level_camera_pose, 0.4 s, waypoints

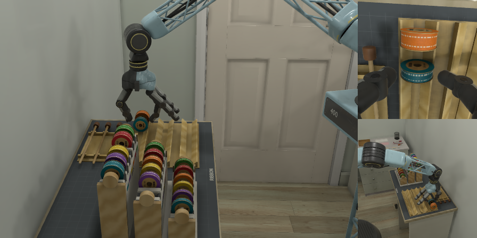R -132 664 1365, 0 100 1, 100 0 -3, 56, tips 0 -41 176, 30 122 159, 0 39 178, -30 124 157. Base. Camera 727, 0 44 90, 100 0 0
R467666591500600501600500497056t500500500i500500500m500500500r500500500 B500500500

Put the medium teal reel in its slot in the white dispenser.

R467671591500600501600500497049t500502500i500502498m500496500
